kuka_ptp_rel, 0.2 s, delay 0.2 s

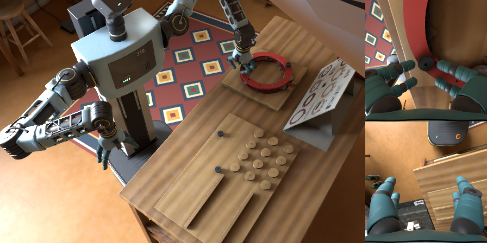R joints 89 72 -69 133 103 -104 -28, 355 -241 214, 0 0 -100, 0 100 0, 112, tips 19 -66 131, 19 66 131, -19 66 131, -19 -66 131. L joints 42 124 -74 130 94 -55 -163, 251 470 53, -1 0 -100, 99 14 -1, 34, tips 19 25 109, 19 -25 109, -19 -24 109, -19 24 109. Torso joints 639. Base. Camera 1030 -386 1248, -49 31 -81, 62 78 -7

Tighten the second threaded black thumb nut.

R: PTP_REL {A1 -0.01, A2 0.05, A3 0.01, A4 0.05, A5 0.00, A6 0.02, A7 -0.01}
L: PTP_REL {A1 -0.87, A2 -0.65, A3 0.88, A4 -1.92, A5 1.31, A6 0.06, A7 24.12}
L: GRIP(33.4)
